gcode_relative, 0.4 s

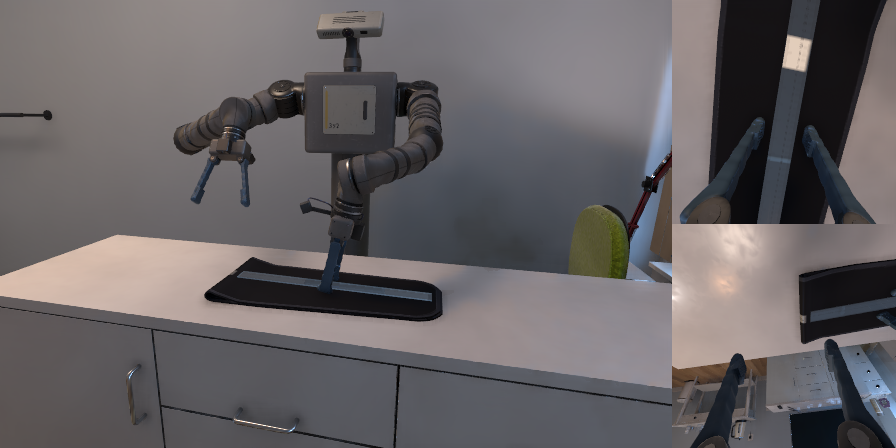R 573 -272 186, 50 -4 -86, 7 100 0, 121. L 669 27 28, -2 -23 -97, -100 7 0, 60. Camera 1559 168 391, -96 -14 -25, -14 99 1

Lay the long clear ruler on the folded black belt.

T2 G91 G1 X0.0 Y0.0 Z12.0 A0.0 B0.0 C0.0 S69.5
